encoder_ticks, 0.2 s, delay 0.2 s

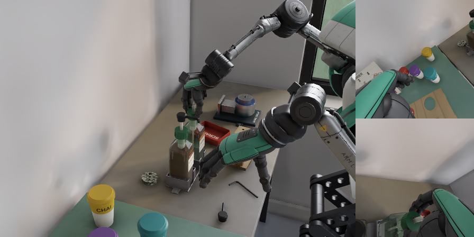R joints 137 0 -116 78 96 -89 113, 564 31 199, -1 1 -100, 73 -69 -1, 30, tips 16 22 125, 24 67 125, 6 66 125, -10 43 55, -22 42 50. L joints -47 74 105 114 95 -98 9, 361 474 317, 0 0 -100, -100 0 0, 96, tips 15 12 123, 21 -106 124, 4 -106 125, -13 -107 122, -28 -104 102. Torso joints 168. Base. Camera 294 1093 818, 25 -83 -51, -96 -29 0
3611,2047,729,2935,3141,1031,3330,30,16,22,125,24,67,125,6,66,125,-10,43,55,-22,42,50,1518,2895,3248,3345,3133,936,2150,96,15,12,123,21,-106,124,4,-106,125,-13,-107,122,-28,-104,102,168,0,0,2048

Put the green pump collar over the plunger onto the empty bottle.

3473,1969,840,2731,3083,789,3512,15,18,52,115,21,52,120,6,53,120,-10,44,55,-21,41,51,1516,2893,3246,3347,3133,939,2150,96,15,12,123,21,-106,124,4,-106,125,-13,-107,122,-28,-104,102,170,0,0,2048
